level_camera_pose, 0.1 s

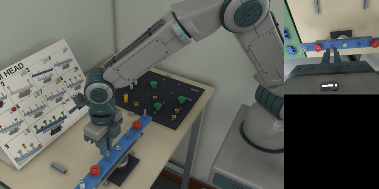R -92 599 526, 1 100 0, 51 0 86, 12. Base. Camera 738, 1 60 80, 100 -2 0
R477650382501600500551500586012 B500500500

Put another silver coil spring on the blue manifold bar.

R477651382501600500551500586000
